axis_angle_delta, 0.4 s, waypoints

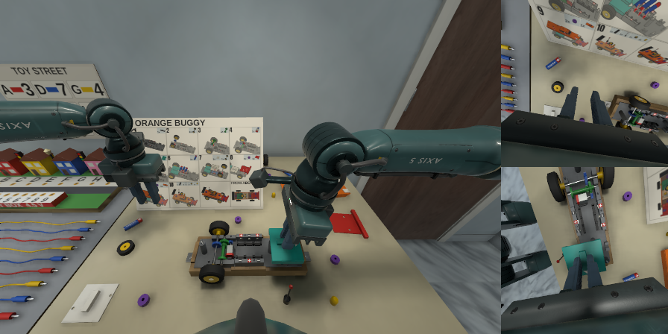R 313 -74 126, 0 15 -99, 100 1 0, 11. L 421 260 130, 0 0 -100, 3 -100 0, 25. Base. Head 0 35. Camera 117 0 441, 82 0 -57, 0 -100 0

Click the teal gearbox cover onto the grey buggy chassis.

right position: 1.7 10.4 1.9; rotation: 0.90 -0.43 0.11 0.4; gripper: 0.0
left position: 0.0 0.0 0.0; rotation: -1.00 -0.06 0.05 0.1
base: 0.0 0.0 0.0
head: 0.2 0.0
